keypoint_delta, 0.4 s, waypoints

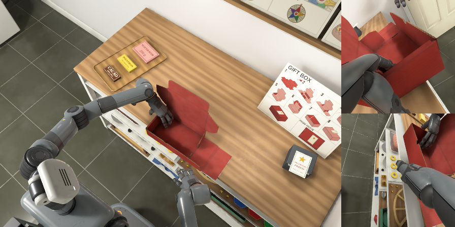R 41 1351 332, 4 99 -14, -32 15 94, 27, tips 61 101 75, 33 142 98, 6 147 108, -21 138 104. L -104 1398 729, -3 100 -3, -80 -1 61, 96, tips 16 11 122, 29 -104 124, 6 -104 125, -18 -104 121. Base. Camera 2245, -3 88 48, 100 3 0

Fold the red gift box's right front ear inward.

R510525500505500496499501503t499502499i501501499m500506494r499506493 L495510495500502498503500501t500499500i500500500m500499500r500500500 B500500500
